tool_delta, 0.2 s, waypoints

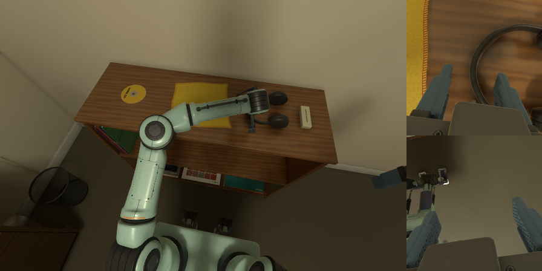R 472 426 97, 0 100 0, 98 0 -18, 94. L 185 591 469, 12 81 58, 98 0 -20, 55. Camera 1533, 0 87 48, 100 0 0

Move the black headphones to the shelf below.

R500500500 L506501519501500498497
